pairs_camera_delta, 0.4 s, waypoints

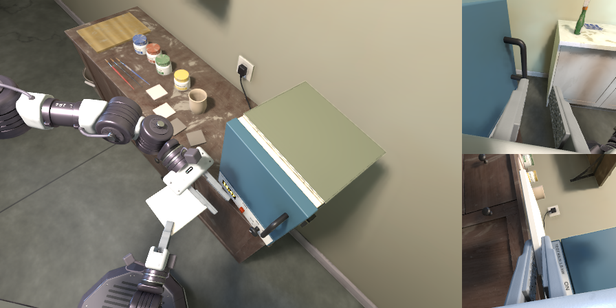R -181 204 721, 16 -83 53, 12 -52 -85, 9. L -19 121 547, 69 73 3, -69 67 -27, 31. Camera 798, 11 -50 -86

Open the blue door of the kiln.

R: position x=+49 y=+89 z=-36 rotation rx=+0.8 ry=+3.6 rz=+5.0 grip=-9 | L: position x=+76 y=+53 z=+22 rotation rx=-17.5 ry=-0.9 rz=-20.5
